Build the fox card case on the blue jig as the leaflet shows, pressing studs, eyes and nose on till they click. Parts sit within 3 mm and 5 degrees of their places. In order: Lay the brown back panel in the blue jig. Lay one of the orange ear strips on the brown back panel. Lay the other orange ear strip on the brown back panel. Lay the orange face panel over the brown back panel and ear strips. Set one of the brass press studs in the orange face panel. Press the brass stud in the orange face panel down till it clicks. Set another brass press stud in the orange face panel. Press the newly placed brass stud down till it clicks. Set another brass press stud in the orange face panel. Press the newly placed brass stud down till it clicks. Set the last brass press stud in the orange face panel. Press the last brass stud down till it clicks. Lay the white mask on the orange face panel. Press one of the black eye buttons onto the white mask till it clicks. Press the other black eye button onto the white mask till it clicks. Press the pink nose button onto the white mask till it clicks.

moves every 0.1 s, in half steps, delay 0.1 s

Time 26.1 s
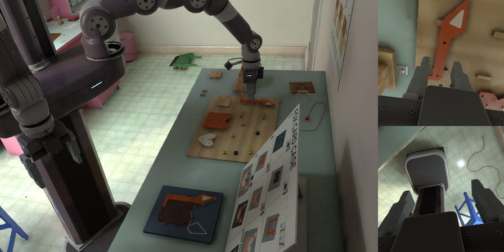C536 R404635398500600500434500425094e387511410 L543678534500600500471500404036e496571522

hold
L498510501
L498522501
L498524501
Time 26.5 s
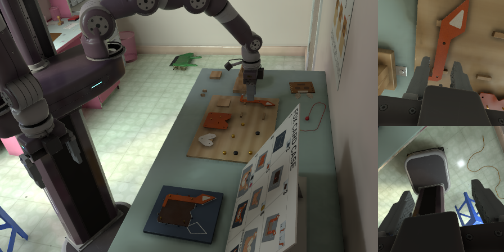C536 R404635398500600500434500425094e387511410 L543680534500600499471499404036e496573522

L500518500
L498512501
L498506501
L497502499
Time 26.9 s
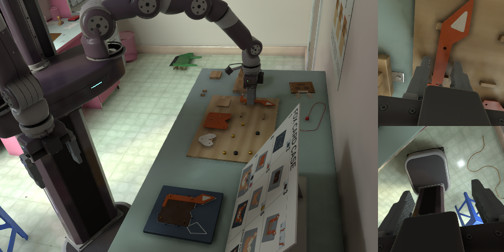C536 R404635398500600500434500425094e387511410 L543684534500600499471499404036e496577522

L497502499
L497500499
hold
L497496499502500499474
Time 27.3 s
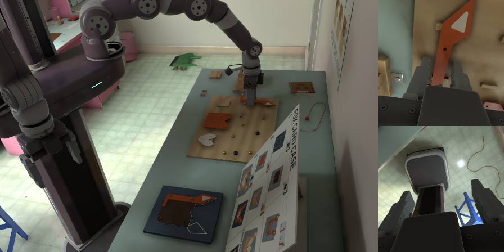C536 R404635398500600500434500425094e387511410 L543684534500600499471500404036e496577522

hold
L497498499500500500500
hold
hold
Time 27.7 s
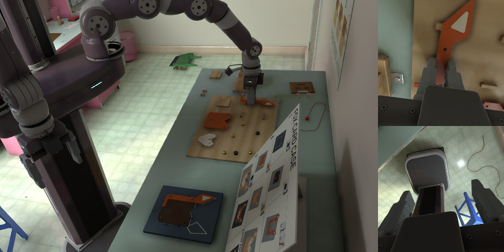C536 R404635398500600500434500425094e387511410 L543684534500600500471500404018e496577522

hold
L495480496
L491464487
L479458461
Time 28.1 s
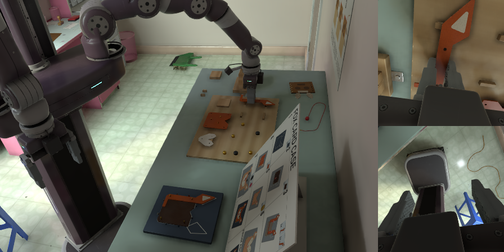C536 R405635398500600500434500425094e387511410 L543681533500600500471500404018e496573521

L463464436
L452470412
L447476402
L442482397
